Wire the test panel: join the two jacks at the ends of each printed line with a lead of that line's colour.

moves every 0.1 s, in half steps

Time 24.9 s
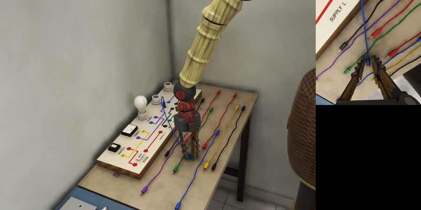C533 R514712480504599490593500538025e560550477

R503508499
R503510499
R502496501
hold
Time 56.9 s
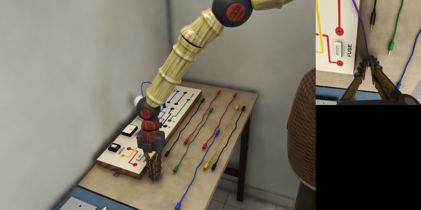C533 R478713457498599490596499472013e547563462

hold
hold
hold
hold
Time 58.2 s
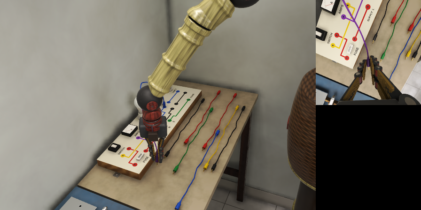C533 R483696463499599517600500502012e552548456

R530468536546456501500
R530474536545456506500
R527478537545456510500
R526484534545456515500
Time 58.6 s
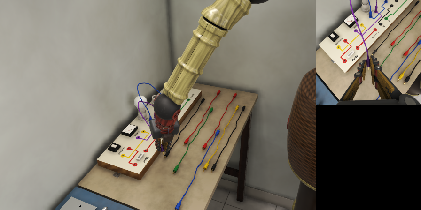C533 R488691471485589543595500532012e560544449

R524486535544458516500
R519490534543460521500
R516496537542460522500
R513502538542460527500
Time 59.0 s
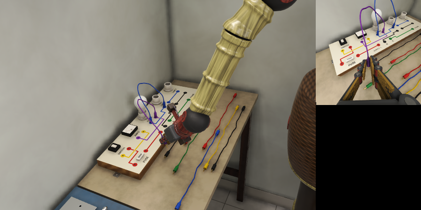C533 R491690478459570558582499558012e571549446

R508506537540460530500e525564505
R503508539538462534500e494568510
R492512542536462537500
R475516550534462541500e459598543
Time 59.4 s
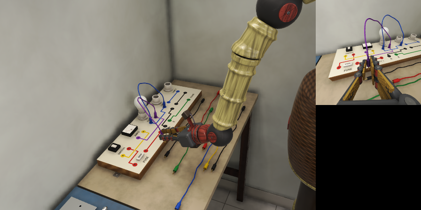C533 R490692486430542558564499577012e573562449

R458514556530464540500
R434514561522472534500
R419510564517482526500
R417508558512488519500
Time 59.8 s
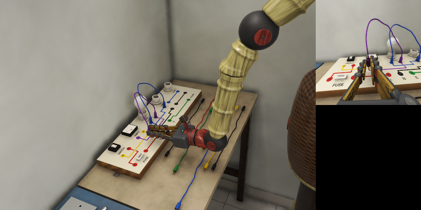C533 R475695498415517549550500587012e566581461

R425508549507492511500
R445508535503496506500
R464508523
R485506510
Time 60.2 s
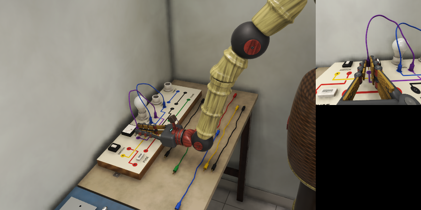C533 R464698504413512547548500588012e562591467

R497500505
Re512518500
hold
hold
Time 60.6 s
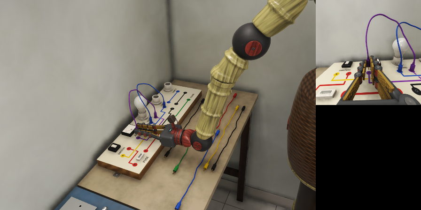C533 R464698504413512547548500588012e563592467

hold
R503504499501498503500
R503510499502498504500
R504512500
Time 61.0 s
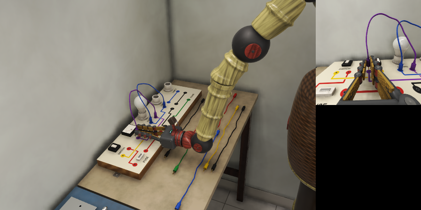C533 R464700504412510547547499588012e563594468

R503508502
R502506501
R502506501
Re503518499
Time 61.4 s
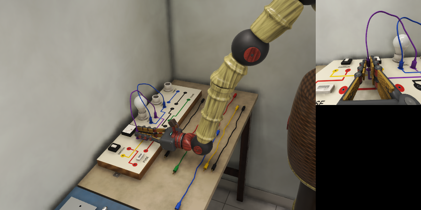C533 R464702504412510547547499588012e563597468

R501498503
R502498501
R504498500
R504504500
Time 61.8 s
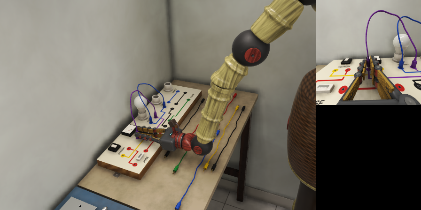C533 R464702504412510547547499588012e563597468

R503508499
hold
R503504499
hold
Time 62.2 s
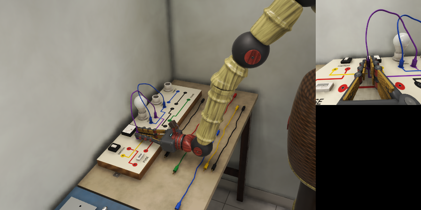C533 R464703504412510547547499588012e563599468

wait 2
R502498501
R502496501498500499510
R502496501500500500507
hold
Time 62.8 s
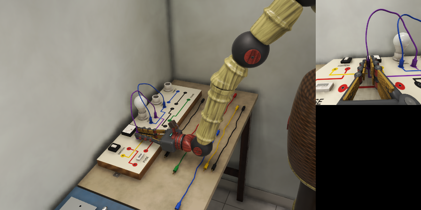C533 R464703504412510547547499588012e563599468

hold
hold
hold
R502494501498500499500
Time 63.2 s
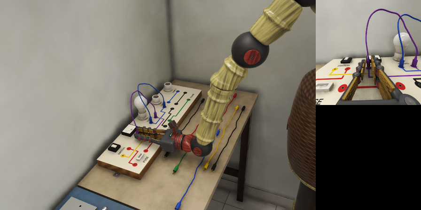C533 R464703504412510547547499588019e563599468

R501486503496500495500
R497476505493500492500
R496470507493500489500
R496470507494500487500
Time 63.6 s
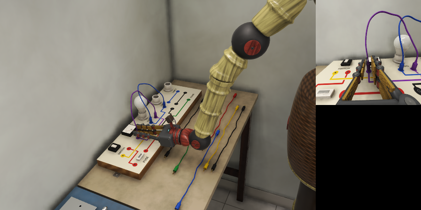C533 R462699505413517546547500588019e563592468

R498480503
hold
hold
R502496501500500500488
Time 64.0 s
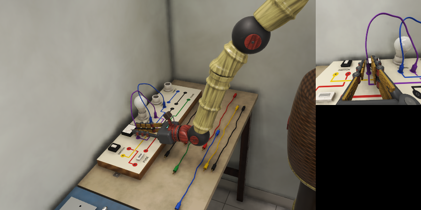C533 R462698505414520546547499588019e563587469

hold
hold
hold
hold
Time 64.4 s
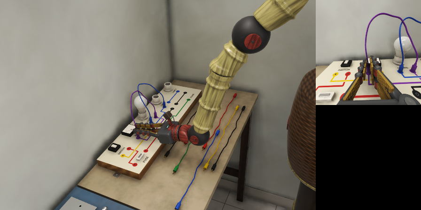C533 R462698505414520546547499588010e563587469

hold
hold
R504504500
R505514499
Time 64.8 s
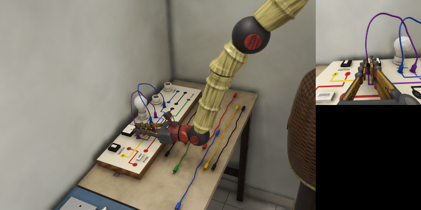C533 R462699505414520546547499588009e563587469

R508526498
R510534499
R511540497
R513540498
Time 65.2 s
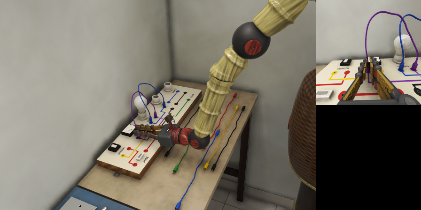C533 R462700505413517547547499588009e562592469

R514540496
hold
hold
R508518498
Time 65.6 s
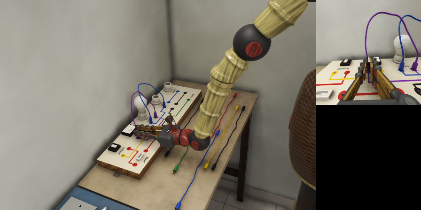C533 R462701505413516547547500588009e562594469

R504502500494498490511e510482503
R502498501
hold
hold
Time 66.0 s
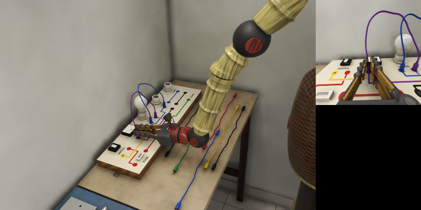C533 R462700505413520546547499588017e563590469

R507498500498500499500
R507498500
hold
hold
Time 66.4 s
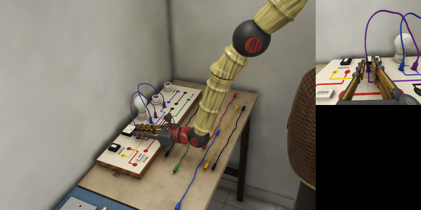C533 R462701505414520546547500588020e563590469

hold
hold
R522492490
R543486479499504497500
R566474462493512489500
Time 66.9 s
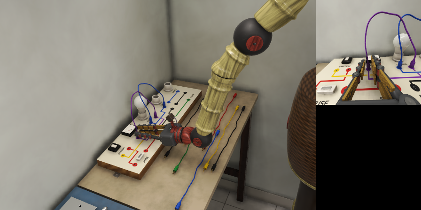C533 R466700503414521546547500588020e565587467

R579460451485524478500
R582452446477532468500
R579452449472538465500
R572456456467540465500
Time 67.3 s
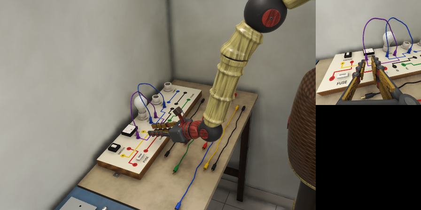C533 R482692494430543557564500577020e568564456

R567462460465542465500
R560466461463544469500
R557472462461544472500
R556478463461544475500
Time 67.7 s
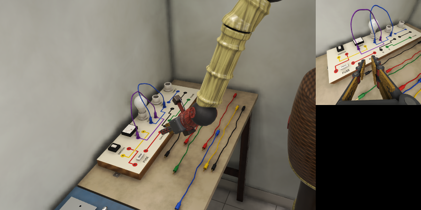C533 R494686486460570559583501556020e569543450

R555482465459546479500
R552488466457546482500
R551494467457546486500
R552498470458546489500
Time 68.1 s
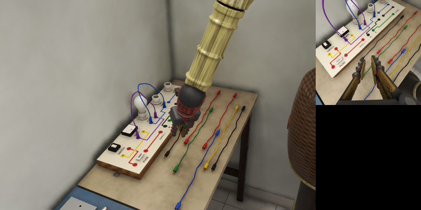C533 R505684479486588545596501527020e566530452

R551502472457548491500
R551504472456548495500
R551510472456548500500
R550514474459546504500
